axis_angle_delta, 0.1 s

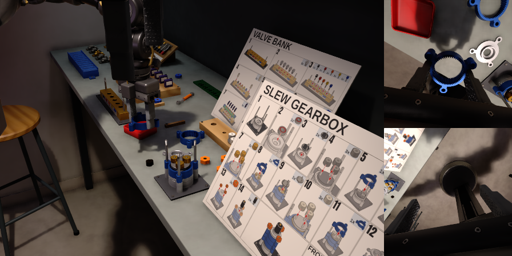R 366 -19 444, 0 0 -100, -25 -97 0, 110. L 331 533 93, 1 -1 -100, 69 -72 1, 58. Camera 385 -447 567, 7 89 -46, 100 -9 -1

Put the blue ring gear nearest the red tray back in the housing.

right position: 0.1 0.0 0.0
left position: 1.6 -2.9 3.0; rotation: 0.04 0.03 1.00 9.0; gripper: 5.2
